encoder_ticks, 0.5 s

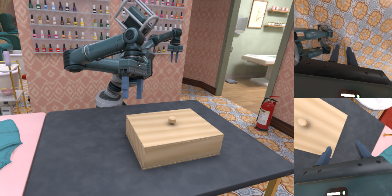R joints 78 143 -52 119 -86 102 9, 84 -602 213, 3 -38 -93, -53 -79 30, 75. L joints 125 65 -94 121 -62 106 -31, 335 264 195, 0 0 -100, 100 0 0, 23. Torso joints 253. Base. Camera 130 -1252 457, 1 93 -36, 100 1 6
2937,3680,1455,3398,1064,3206,2148,75,3471,2785,979,3422,1337,3250,1698,23,253,0,0,2048

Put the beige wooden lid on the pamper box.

done
